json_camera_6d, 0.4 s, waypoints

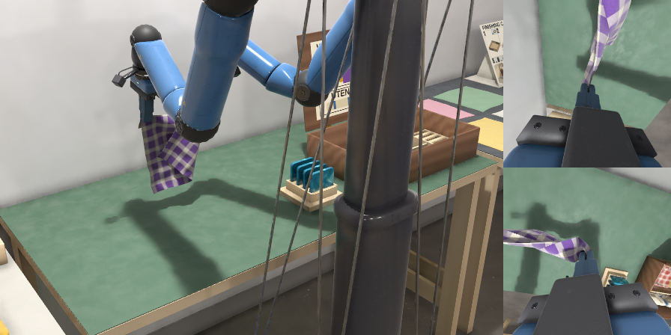R -127 -192 1794, -11 82 56, 49 -45 75, 2. L -288 -140 1688, -9 84 54, 58 48 -66, 2. Base. Camera 1678, -1 -91 -42
{"right": {"position": [-0.127, -0.192, 1.794], "rotation": [-0.863, -0.361, 0.352, 0.492, -0.448, 0.747], "gripper": 0.002}, "left": {"position": [-0.288, -0.140, 1.688], "rotation": [0.809, -0.257, 0.528, 0.581, 0.483, -0.656], "gripper": 0.002}, "base": [0.000, 0.000, 0.000]}

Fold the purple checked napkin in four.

{"right": {"position": [-0.126, -0.192, 1.794], "rotation": [-0.980, 0.004, -0.201, -0.166, -0.576, 0.800], "gripper": 0.003}, "left": {"position": [-0.288, -0.140, 1.688], "rotation": [0.809, -0.258, 0.528, 0.581, 0.483, -0.655], "gripper": 0.003}, "base": [0.000, 0.000, 0.000]}
